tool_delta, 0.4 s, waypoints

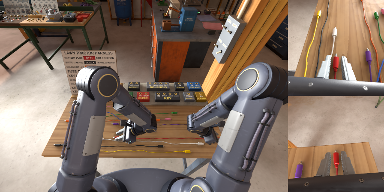R 397 665 284, 74 67 0, 0 0 -100, 22. L -142 662 288, -74 67 1, 2 0 100, 22. Base. Head 0 49. Camera 692, 0 75 66, 100 0 0

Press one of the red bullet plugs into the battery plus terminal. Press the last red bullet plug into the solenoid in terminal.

R493500507500504500500 L493500507500504500500 B500500500 E499500
